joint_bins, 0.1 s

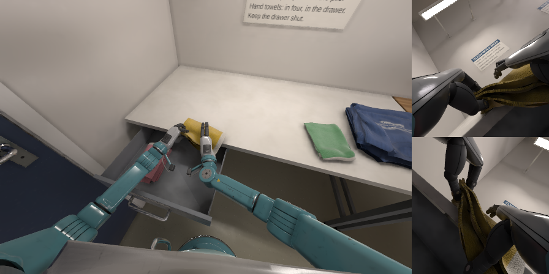R joints 37 -2 -69 58 -74 -53 110, 588 52 802, 79 9 -61, 61 7 79, 96, tips 16 -36 106, 21 129 107, 4 130 108. L joints 17 24 -26 86 -8 9 33, 587 146 850, 74 -37 -57, -50 26 -82, 5, tips 14 -35 124, 22 -54 127, 2 -55 127. Torso joints 299. Base. Head 5 50. Camera 148 7 1350, 64 6 -77, 9 -100 0

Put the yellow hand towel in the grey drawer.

132 128 125 124 131 128 131 255 128 128 128 128 128 128 128 128 128 128 128 128 127 128 129 128 1 128 128 128 128 128 128 128 128 128 129 128 128 128 128 128
